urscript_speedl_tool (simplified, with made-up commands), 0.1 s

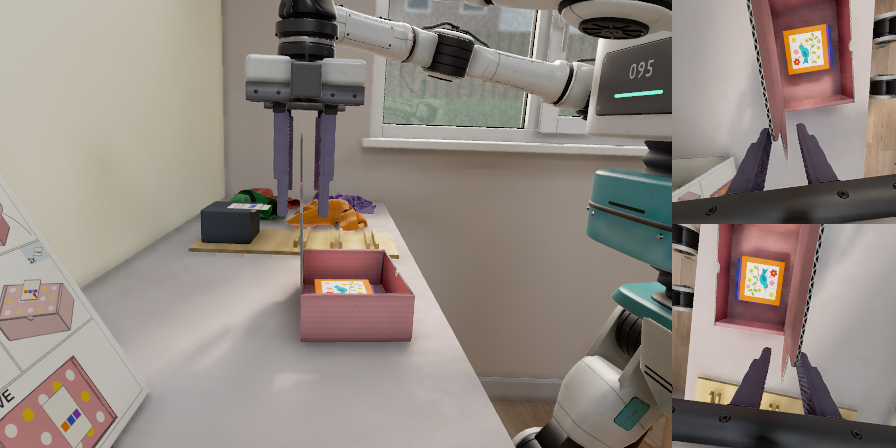R -52 98 769, 0 100 1, -100 0 -8, 36. L -36 97 538, -1 100 1, 100 1 7, 36. Camera 277, 1 21 98, 100 -3 0

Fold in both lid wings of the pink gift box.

right: speedl(in_tool([-0.001, -0.001, 0.003, 0.00, 0.00, 0.00]), a=5)
right: rq_move(255)
left: speedl(in_tool([0.002, -0.001, -0.003, 0.00, 0.00, 0.00]), a=5)
left: rq_move(255)
